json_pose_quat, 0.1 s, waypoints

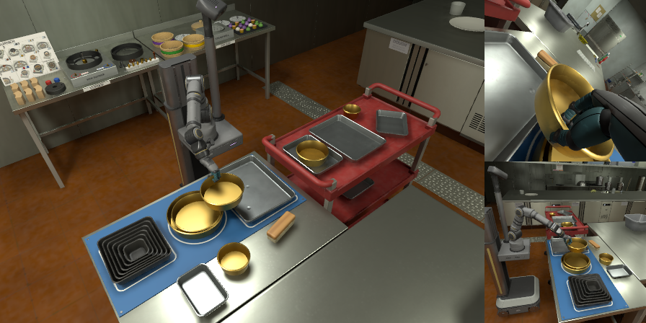R 530 -207 930, 10 1 -100, 100 1 10, 0, tips 14 29 106, 18 40 100, 4 39 95. Base. Camera 1524 -700 1990, -63 41 -66, 57 82 -5
{"arm": {"position": [0.530, -0.207, 0.930], "rotation": [0.033, 0.703, 0.710, 0.036], "gripper": 0.000, "thumb": [0.014, 0.029, 0.106], "index": [0.018, 0.040, 0.100], "middle": [0.004, 0.039, 0.095]}, "base": [0.000, 0.000, 0.000]}

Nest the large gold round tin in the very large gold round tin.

{"arm": {"position": [0.523, -0.248, 0.928], "rotation": [0.037, 0.702, 0.710, 0.038], "thumb": [0.014, 0.059, 0.091], "index": [0.016, 0.026, 0.090], "middle": [0.005, 0.029, 0.087]}}
